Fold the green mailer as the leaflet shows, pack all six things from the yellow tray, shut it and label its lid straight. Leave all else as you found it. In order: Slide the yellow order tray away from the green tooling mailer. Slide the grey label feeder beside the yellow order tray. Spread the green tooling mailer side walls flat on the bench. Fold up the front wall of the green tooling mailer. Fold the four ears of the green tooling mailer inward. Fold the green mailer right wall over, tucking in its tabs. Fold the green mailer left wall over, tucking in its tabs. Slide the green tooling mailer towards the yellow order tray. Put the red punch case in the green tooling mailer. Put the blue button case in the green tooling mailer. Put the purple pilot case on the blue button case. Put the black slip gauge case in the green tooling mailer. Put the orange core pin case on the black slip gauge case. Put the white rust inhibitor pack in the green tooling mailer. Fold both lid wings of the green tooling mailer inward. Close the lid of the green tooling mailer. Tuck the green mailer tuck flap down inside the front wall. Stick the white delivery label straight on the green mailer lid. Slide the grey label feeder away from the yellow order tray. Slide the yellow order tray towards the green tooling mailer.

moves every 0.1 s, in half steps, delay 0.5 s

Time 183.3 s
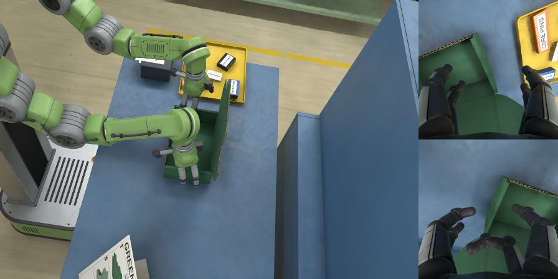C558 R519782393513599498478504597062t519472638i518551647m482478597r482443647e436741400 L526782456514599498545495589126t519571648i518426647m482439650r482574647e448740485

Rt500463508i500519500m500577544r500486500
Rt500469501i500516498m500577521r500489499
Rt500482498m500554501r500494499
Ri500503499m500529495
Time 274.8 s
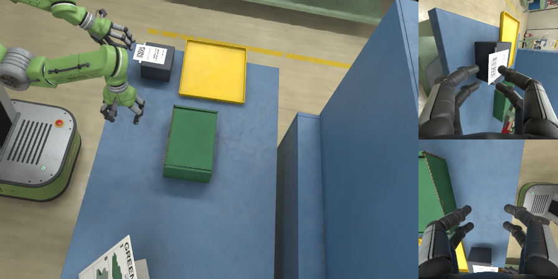C558 R468773432509600499401509509058t518463646i518537646m482537647r482463646e393740444 L463787515582557491557418494031t519523647i518476647m482476647r482522647e343756557

L500498500t500495500i500505500m500506500r500494500
Lt500495500i500505500m500506500r500498499
Lt500495500i500505500m500506500
Lt500495500i500506500m500506500r500500499
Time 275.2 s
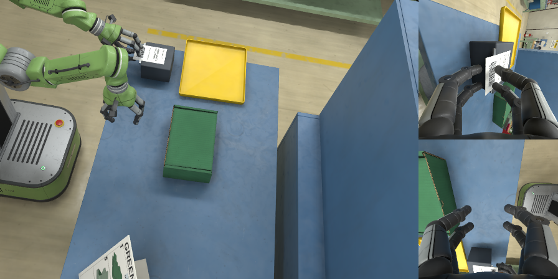C558 R468773432509600499401509509058t518463646i518537646m482537647r482463646e392740444 L470790514582557491557418494021t519518647i518481647m482481647r482516647e349758553

Lt499500500i500506500m500506500
Lt500499499i500503499m500502499
Lt500494497i500506496m500506496r500492497
L494496502t500489495i500511494m500511494r500486494
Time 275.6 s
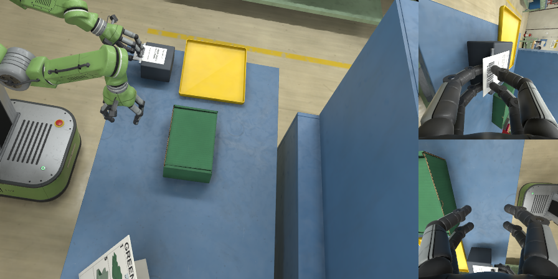C558 R468773432509600499401509509058t518463646i518537646m482537647r482463646e392740444 L471790514582557491557418494007t519511647i518488647m482488647r482510647e350758553

L490492501t500487494i500514493m500515492r500483492
L482486502
L472476505m500514493
L466458505
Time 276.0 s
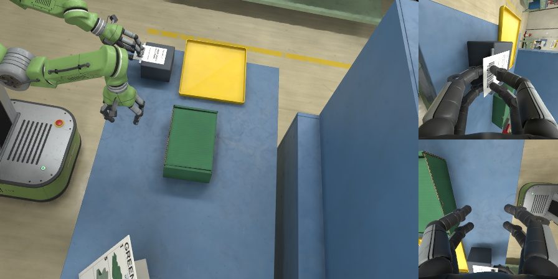C558 R468773432509600499401509509058t518463646i518537646m482537647r482463646e392740444 L471790514582557491557418494001t518509647i518492647m482493647r482511647e350758553

L472442503
L478430503
L484426501
L488434502
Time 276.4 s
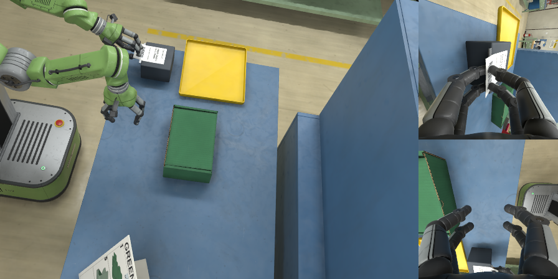C558 R469773432509600500401509509058t518463646i518537646m482537647r482463646e392740444 L471788514582557491557418494000t518507646i518495645m482495646r482507645e349757553

L490448501
L494470500
L496488501
L498498501
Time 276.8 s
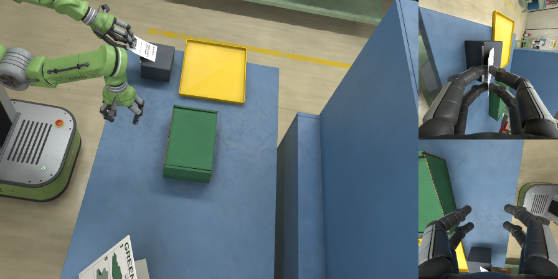C558 R468773432509600499401509509058t518463646i518537646m482537647r482463646e392740444 L464777515582557491557418494000t519506646i518495645m482495645r482507645e346755555

hold
hold
B502496500
B507489500
